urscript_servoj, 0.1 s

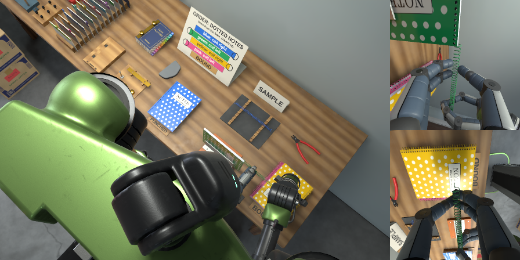R joints -18 -22 115 -15 -55 -156, 376 -148 144, 0 1 -100, -100 2 0, 0, tips 0 -4 143, 12 4 146, -12 5 146. L joints -77 -7 61 -121 -94 -54, 370 -27 162, 98 -2 -21, 21 -4 98, 8, tips 0 13 145, 12 -12 146, -12 -11 146. Torso joints 826. Base. Camera 33 -53 1336, 26 23 -94, 65 -76 -1
servoj([-0.3153, -0.3901, 2.0139, -0.2539, -0.9682, -2.7249]) # right
rq_move(255) # right
set_thumb([0.000, -0.004, 0.143]) # right
set_index([0.012, 0.004, 0.146]) # right
set_middle([-0.012, 0.005, 0.146]) # right
servoj([-1.3408, -0.1262, 1.0710, -2.1191, -1.6473, -0.9342]) # left
rq_move(239) # left
set_thumb([0.000, 0.013, 0.145]) # left
set_index([0.012, -0.012, 0.146]) # left
set_middle([-0.012, -0.011, 0.146]) # left
set_torso([0.826])
set_base([0.000, 0.000, 0.0000])

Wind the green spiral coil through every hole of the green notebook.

set_thumb([0.000, -0.005, 0.144]) # right
set_middle([-0.012, 0.006, 0.146]) # right
servoj([-1.3161, -0.2673, 1.4897, -1.8074, -1.3424, -1.1961]) # left
rq_move(255) # left
set_thumb([0.000, 0.007, 0.143]) # left
set_index([0.012, -0.007, 0.144]) # left
set_middle([-0.012, -0.006, 0.144]) # left
set_base([0.000, 0.000, -0.0001])
